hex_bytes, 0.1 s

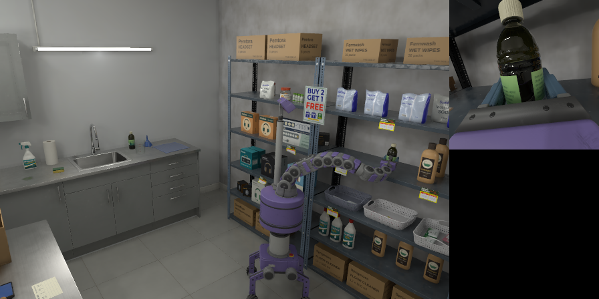R 1217 748 2210, 60 -27 76, 79 1 -62, 68. Base. Camera 2003, 0 30 96, 100 0 0

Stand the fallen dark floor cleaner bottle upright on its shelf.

7E77F57F6800800800565800800800
